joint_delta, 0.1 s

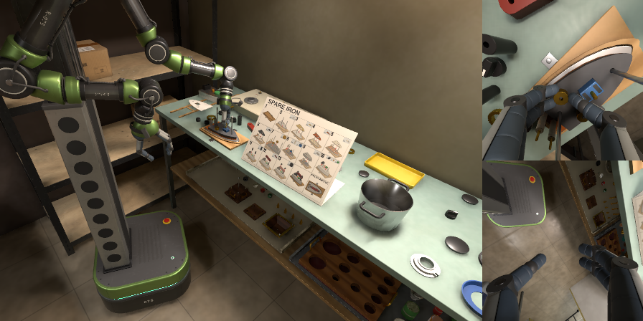R joints -3 -48 130 0 -104 1, 161 -217 164, 31 1 -95, 95 4 31, 49, tips 0 -34 146, 12 32 147, -12 32 147. L joints -2 16 59 37 -92 63, 506 138 57, -1 0 -100, -41 -91 0, 14, tips 0 17 144, 12 -14 146, -12 -16 146. Torso joints 839. Base. Camera 152 -1129 775, 27 76 -59, 95 -31 4

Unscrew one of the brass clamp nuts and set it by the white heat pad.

R501500500500500499501t500500500i500500500m500500500 L479550425405400289502t500502500i500500500m500500500 B500500500
